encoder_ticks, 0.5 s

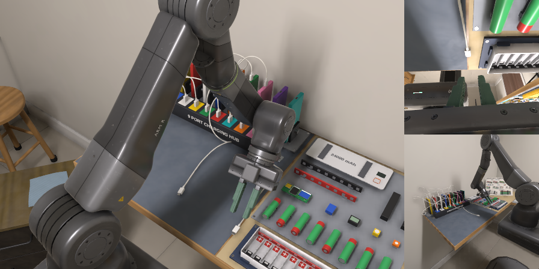R joints 8 52 94 -8 76 -8, 379 -142 77, -66 -5 -75, 9 -100 -1, 22. Torso joints 528. Base. Camera -119 -424 836, 58 46 -67, 60 -80 -2
2139,2637,3113,1953,2908,1958,22,528,0,0,2048

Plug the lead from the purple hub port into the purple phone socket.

2138,2664,3122,1948,2876,1974,22,528,0,0,2048
